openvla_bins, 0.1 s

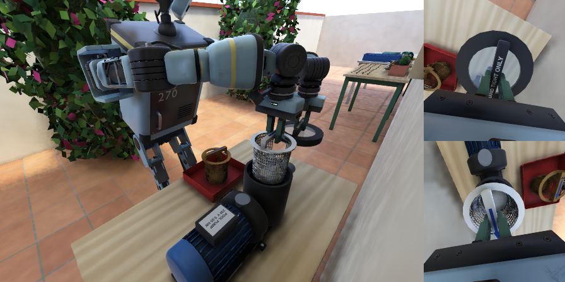R 179 -11 545, 3 86 50, -71 -34 62, 16. L 335 -56 717, 2 87 50, 81 28 -51, 17. Base. Camera 592, -3 -86 -50

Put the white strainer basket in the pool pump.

129 141 135 128 128 128 21 128 128 128 128 128 128 0 128 128 128
